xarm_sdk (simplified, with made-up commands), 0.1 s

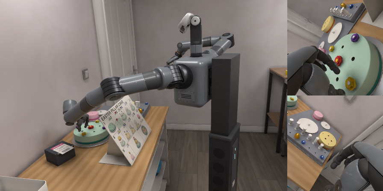R 458 -458 322, -1 0 -100, 90 43 -1, 22, tips 17 20 124, 26 73 125, 6 43 75, -13 40 67. L 636 373 128, 31 -1 -95, -28 96 -10, 20, tips 16 -21 123, 26 -71 125, 6 -45 65, -13 -42 58. Base. Camera -423 1127 671, 58 -77 -29, -81 -58 -8
right.set_servo_cartesian([458.4, -457.5, 322.0, -179.5, -0.1, 115.3])
right.set_gripper_position(195)
right.move_thumb(16.9, 19.5, 123.5)
right.move_index(25.9, 72.7, 124.6)
right.move_middle(5.6, 43.4, 74.5)
right.move_ring(-13.1, 40.4, 66.7)
left.set_servo_cartesian([636.2, 372.8, 128.0, -174.1, 17.4, -162.1])
left.set_gripper_position(177)
left.move_thumb(15.9, -21.1, 123.5)
left.move_index(25.7, -70.6, 125.0)
left.move_middle(5.6, -44.6, 65.3)
left.move_ring(-13.4, -41.6, 58.4)
base.move(0.0, 0.0, 0.0)

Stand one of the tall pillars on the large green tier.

right.set_servo_cartesian([458.3, -457.8, 321.7, -179.5, -0.1, 115.3])
right.set_gripper_position(202)
right.move_thumb(17.2, 19.5, 123.5)
right.move_index(26.3, 72.7, 124.6)
right.move_middle(5.6, 43.7, 74.3)
right.move_ring(-13.3, 40.5, 66.2)
left.set_servo_cartesian([636.7, 371.8, 166.9, -174.0, 17.2, -162.1])
left.set_gripper_position(200)
left.move_thumb(17.0, -19.4, 123.5)
left.move_index(26.4, -72.7, 125.0)
left.move_middle(5.6, -43.6, 73.3)
left.move_ring(-13.4, -40.6, 64.4)
